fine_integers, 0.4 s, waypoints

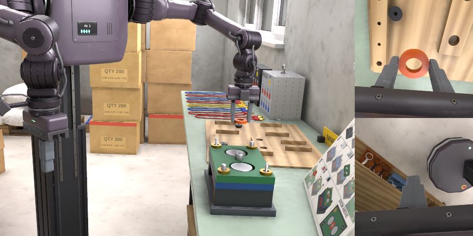R 370 -299 167, 0 0 -100, -100 0 0, 0. L 360 467 142, 0 0 -100, 73 68 0, 47. Base. Camera 1102 -676 491, -66 71 -26, 73 69 3
36977,-29893,16715,-22252,22146,-25,0,35971,46705,14235,-12492,-28807,-62,4669,0,0,0

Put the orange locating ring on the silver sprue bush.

36970,-29917,16712,-22251,22146,-13,42,44391,34243,15730,-12498,-28809,-14,3775,-9,-1,3
